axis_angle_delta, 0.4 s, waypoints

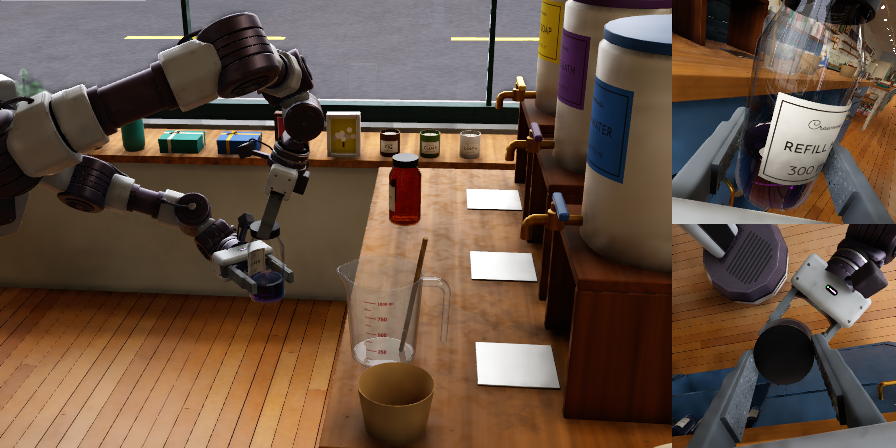R 517 -186 99, -25 23 -94, 66 76 1, 53. L 514 -203 -3, -7 -100 0, -100 7 1, 67. Camera -244 -1384 719, 56 73 -40, 79 -62 -2

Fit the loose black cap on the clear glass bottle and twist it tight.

right position: 0.0 0.0 0.0; rotation: 0.04 0.01 -1.00 4.0; gripper: 4.4
left position: -0.1 -0.1 0.1; rotation: -0.15 -0.96 -0.23 0.3; gripper: 5.8
